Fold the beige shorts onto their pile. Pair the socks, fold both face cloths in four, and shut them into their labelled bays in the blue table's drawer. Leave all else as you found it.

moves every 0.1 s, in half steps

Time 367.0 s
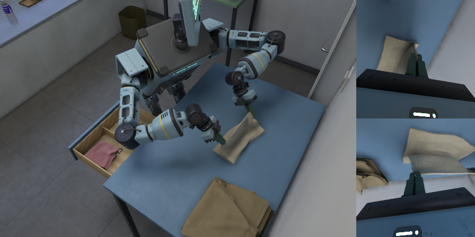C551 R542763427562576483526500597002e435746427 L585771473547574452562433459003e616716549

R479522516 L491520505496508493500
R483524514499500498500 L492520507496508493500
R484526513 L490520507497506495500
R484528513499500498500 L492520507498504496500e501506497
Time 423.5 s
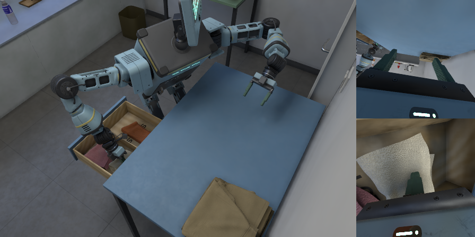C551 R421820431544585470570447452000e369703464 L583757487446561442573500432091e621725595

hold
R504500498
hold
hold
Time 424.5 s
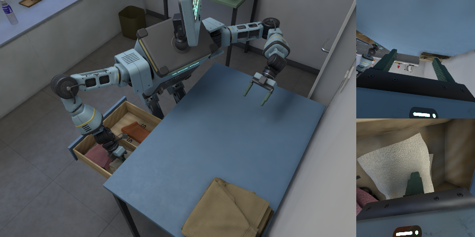C551 R422819431544585470570447452000e370702464 L583757487446561442573500432091e621725595

R491478505
R488474511501500502500
R484470513
R479468516503500505500
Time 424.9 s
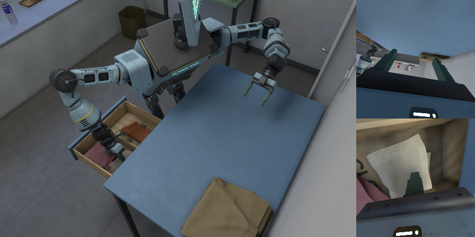C551 R419813433543585470570448452000e369697469 L583757487446561442573500432091e621725595

R473466521504500507500
R469464526506500506500
R468464529506500506500
R467464532504500507500
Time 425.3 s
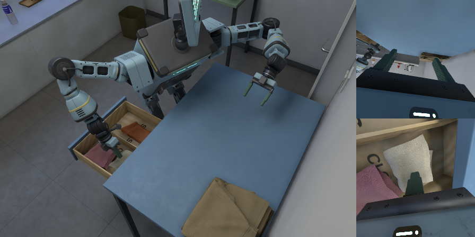C551 R413806438539588473572453450000e367690480 L583757487446561442573500432091e621725595

R467466532504500507500
R470466532507500508500
R471468531507500510500
R471468531507500510500
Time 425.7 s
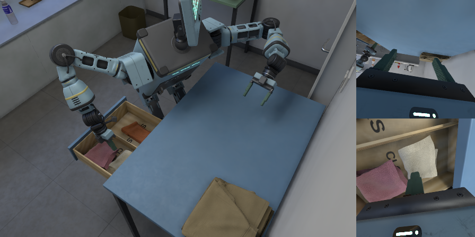C551 R406798445533591476575459448000e367683493 L583757487446561442573500432091e621725595

R471468531507500508500
R473470530507500508500
R479476528507500508500
R482480521504500507500e516478525
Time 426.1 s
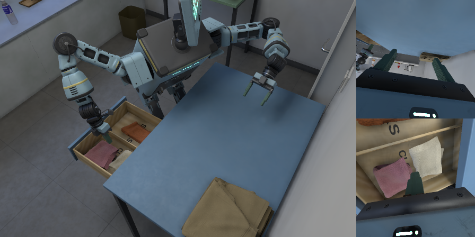C551 R401792451528594480577466446000e369677504 L583757487446561442573500432091e621725595

R486486517503500505500e513482520
R491492509e506492511
Re501498502
R500500500
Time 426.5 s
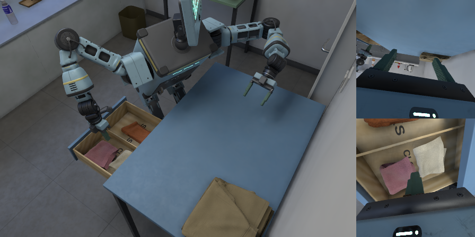C551 R398790454525595482578469445000e371675507 L583757487446561442573500432091e621725595

hold
hold
B498499494
B496497484
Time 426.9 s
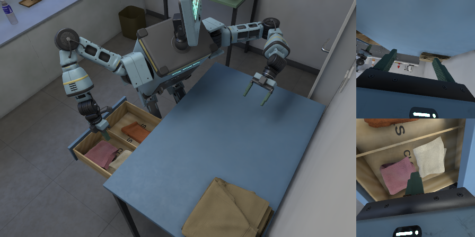C551 R398790454525595482578469445000e370675507 L582757486446561442573500432091e621725595

B493494472
B489492462
B486491452
B484489443
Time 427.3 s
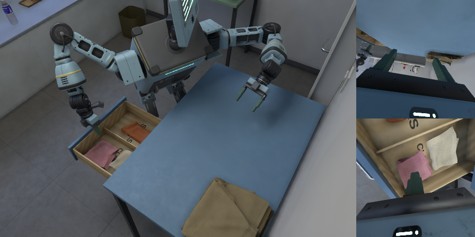C551 R382790465523595479571469437000e360675521 L569757477440561449565500424091e619725581

B482488435
B480487429
B478486424
B477485422
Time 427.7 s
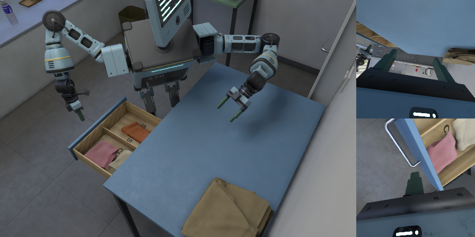C551 R355790491518595475557469423000e345675550 L540757464431561462548500412091e611725555

B477485421
B478486421
B479486423
B480487428
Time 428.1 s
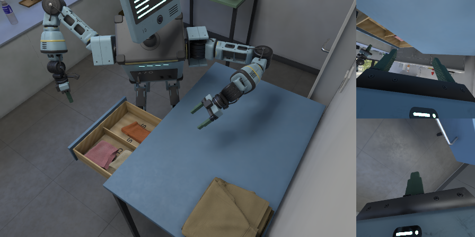C551 R331790527512595471537469412000e336675586 L505757456424561480526500403091e595725528

B481487434
B483488440
B485490449
B488492458
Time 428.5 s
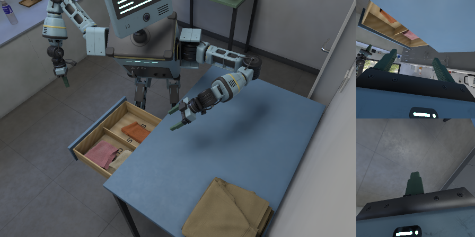C551 R319790557506595470520469407000e334675615 L477757457421562494508500400091e579725511

B492494469
B495496480
B498499491
hold
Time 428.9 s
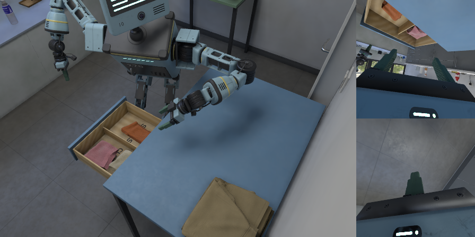C551 R316790569504595469514469406000e335675625 L467757458421562499502500400091e573725505

hold
hold
hold
hold
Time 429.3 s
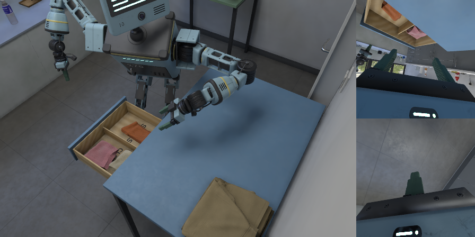C551 R317790568504595469514469406000e335675624 L468757458421561499502500400091e573725505

hold
R498500479497496499500
R491500455495494498500
R489502433495490498500
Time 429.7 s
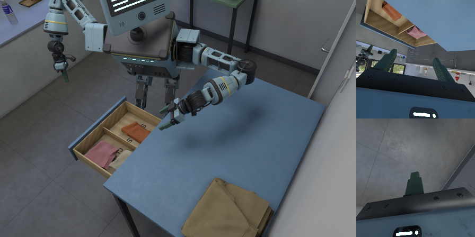C551 R316790564505595468516467407000e333676623 L468757458421561499502500400091e573725505

R490504419492488498500
R496504409491486496500
R500504404489484497500
R510506406489484497500
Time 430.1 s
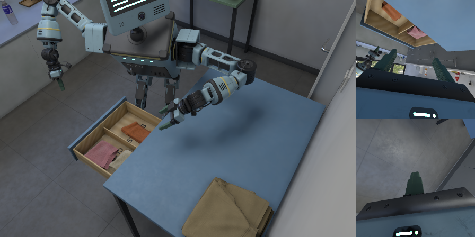C551 R315791545511592463525461411000e321683615 L468757458421561499502500400091e573725505

R519506413487484498500
R530506420487484498500
R540508426486484496500
R551510431482482492500
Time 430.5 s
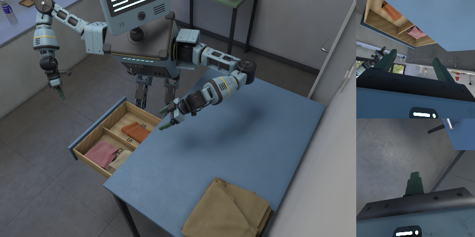C551 R321792527518588457534453419000e312690606 L468757458421561499502500400091e573725505

R561512437478482489500
R570514440476480490500
R576516443475480488500
R579516448477480487500
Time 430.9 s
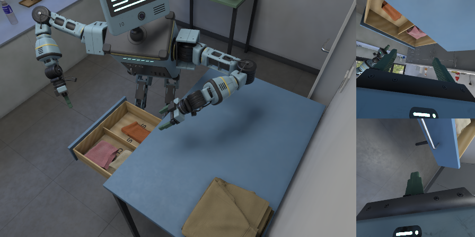C551 R335795514532578447541438433000e305704601 L468757458421561499502500400091e573725505

R576516452477482487500
R571516459480484488500
R564514463481486490500
R560512468486488492500
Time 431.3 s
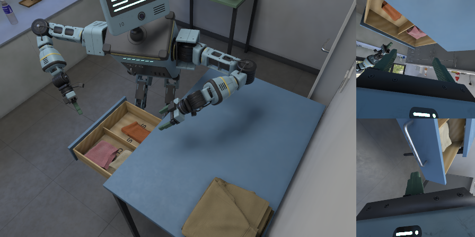C551 R349798505544568441542426447000e300719596 L468757458421561499502500400091e573725505

R557514471489490492500
R555514472491492491500
R553512476491494491500
R548510483492494493500
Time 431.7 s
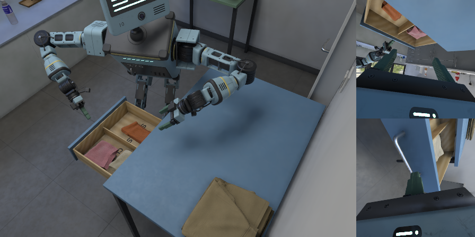C551 R362802498553559439541419458000e299734591 L468757458421561499502500400091e573725505

R541510487492494493500
R532508492493496495500
R522506495495496496500
R511502499
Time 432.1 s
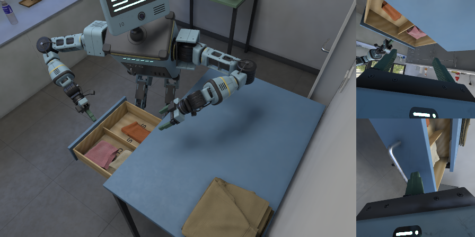C551 R369804496558553438539415463000e300742589 L468757458421561499502500400091e573725505

hold
R500500500
hold
hold
R502502499
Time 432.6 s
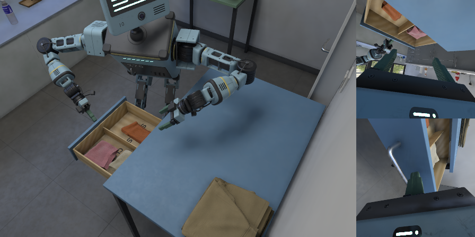C551 R370804496558553438539415463000e300743589 L468757458421561499502500400091e573725505

R505502497
R509502495
R511502492
R513504491
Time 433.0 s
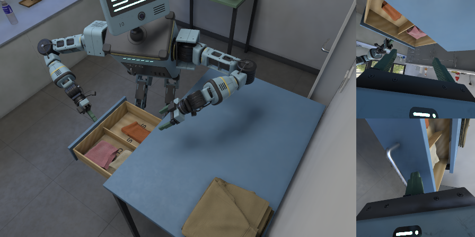C551 R371804495558553438539415463000e300745588 L468757458421561499502500400091e573725505

R515504490
R518504488
R520504487
R522502486
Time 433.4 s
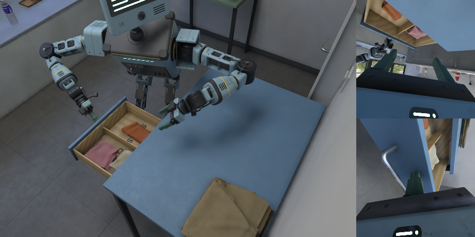C551 R375805493558553438539415463000e301751587 L468757458421561499502500400091e573725505

R525502484
R529502482
R530502479
R533502477497498499500
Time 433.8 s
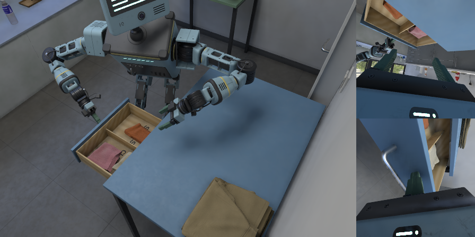C551 R379805489558553438539415463000e304758584 L468757458421561499502500400091e573725505

R535502476
R537502476
R539502475499500498500
R540502474
